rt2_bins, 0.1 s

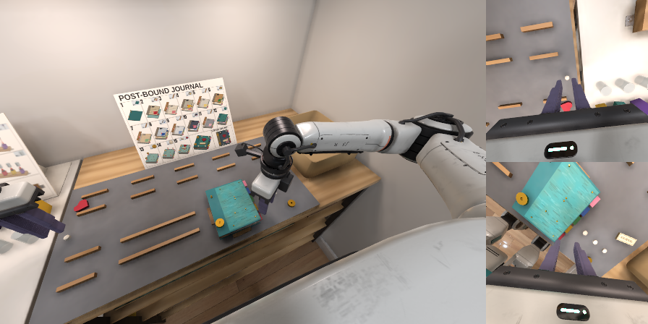R 350 -182 77, 1 0 -100, 59 -81 0, 35. L 488 407 75, 0 0 -100, -5 100 0, 25. Base. Camera 145 -28 527, 64 -24 -73, -35 -94 0

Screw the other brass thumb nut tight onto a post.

0 128 120 128 128 128 157 185 128 128 128 128 128 128 205 128 128 128
